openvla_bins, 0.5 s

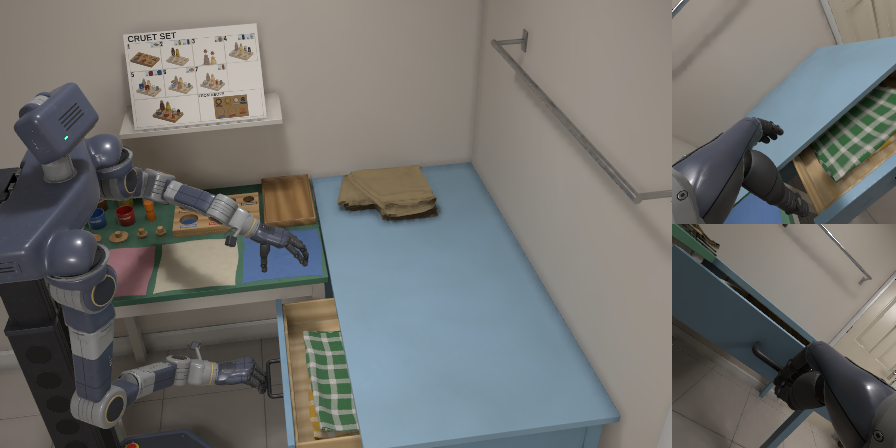R -206 437 1896, 58 62 53, 80 -56 -22, 0, tips 15 41 124, 21 51 126, 4 47 124, -12 51 122, -28 53 109. L -145 116 1933, 25 80 55, -97 18 17, 96, tips 15 12 123, 21 -106 124, 4 -106 125, -13 -107 122, -28 -104 102. Base. Camera 2117, -4 -82 -57

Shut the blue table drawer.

175 124 132 130 142 118 1 129 128 128 128 128 128 128 128 128 128 128 128 128 128 128 128 128 128 128 128 128 255 128 128 128 128 128 128 128 128 128 128 128 128 128 128 128 128 128 128
